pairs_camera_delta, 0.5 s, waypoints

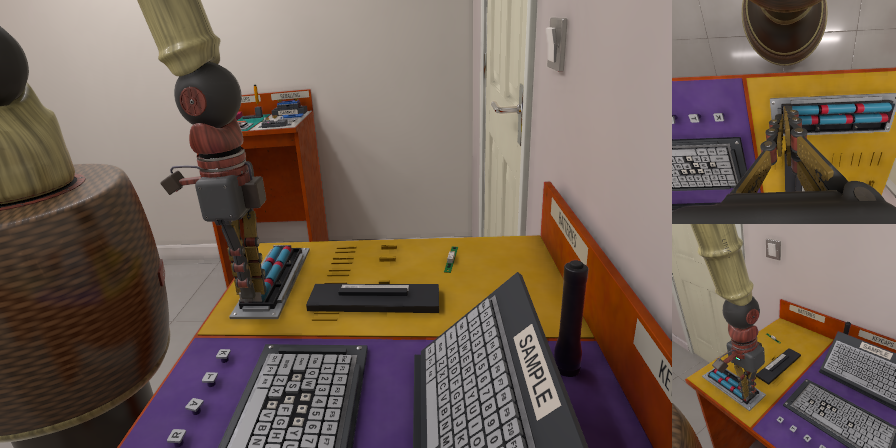R -131 91 725, 11 92 38, 16 -40 90, 1. Camera 394, -11 -92 -39

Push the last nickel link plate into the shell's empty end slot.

position x=+1 y=+4 z=+0 grip=-1
